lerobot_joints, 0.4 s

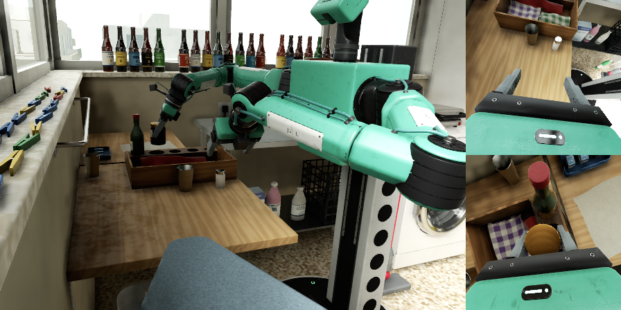R joints 99 78 -101 121 -116 71 -120, 563 -423 137, 49 -11 -86, -21 -98 1, 57. L joints 78 54 -72 122 109 -60 -30, 474 87 197, -4 -71 -71, -100 6 0, 89. Torso joints 589. Camera 828 925 450, -38 -88 -28, -92 39 3
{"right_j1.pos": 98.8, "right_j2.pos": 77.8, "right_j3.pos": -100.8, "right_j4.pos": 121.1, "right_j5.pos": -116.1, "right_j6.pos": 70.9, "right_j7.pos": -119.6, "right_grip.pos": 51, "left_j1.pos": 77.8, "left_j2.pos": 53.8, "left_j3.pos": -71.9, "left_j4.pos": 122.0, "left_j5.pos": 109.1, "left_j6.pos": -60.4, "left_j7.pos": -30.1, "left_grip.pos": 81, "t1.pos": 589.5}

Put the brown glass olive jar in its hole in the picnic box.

{"right_j1.pos": 96.2, "right_j2.pos": 79.7, "right_j3.pos": -101.6, "right_j4.pos": 118.5, "right_j5.pos": -117.5, "right_j6.pos": 66.7, "right_j7.pos": -122.5, "right_grip.pos": 42, "left_j1.pos": 77.8, "left_j2.pos": 53.8, "left_j3.pos": -71.8, "left_j4.pos": 122.0, "left_j5.pos": 109.1, "left_j6.pos": -60.4, "left_j7.pos": -30.1, "left_grip.pos": 81, "t1.pos": 589.8}
